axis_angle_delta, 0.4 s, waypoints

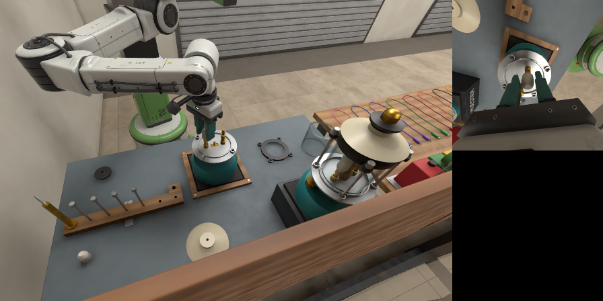R 693 -38 195, -1 1 -100, -97 -26 0, 32. Base. Camera 1107 -257 637, -54 39 -75, 55 83 4

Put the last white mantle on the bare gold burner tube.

position: 0.3 -1.6 5.5; rotation: -0.52 -0.65 0.55 0.8; gripper: 4.0
base: 0.0 0.0 0.0
